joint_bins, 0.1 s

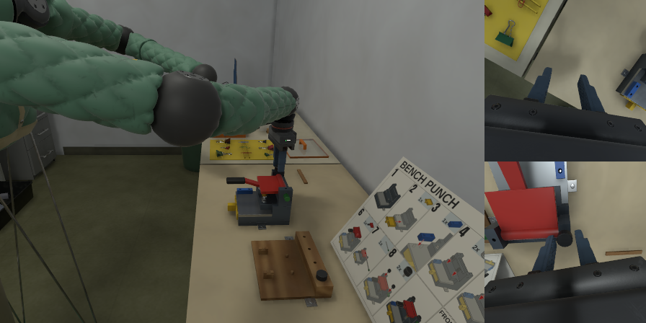R joints 75 -6 -93 63 -103 81 -126, 798 306 919, 1 0 -100, -28 96 0, 32. L joints 18 79 -37 125 -129 75 73, 600 505 964, 31 15 -94, 44 -90 0, 44. Torso joints 812. Base. Camera 700 -637 1349, -2 91 -41, 100 4 3

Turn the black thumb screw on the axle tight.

129 128 125 128 131 126 85 73 128 128 128 128 128 128 128 101 128 128 128 128
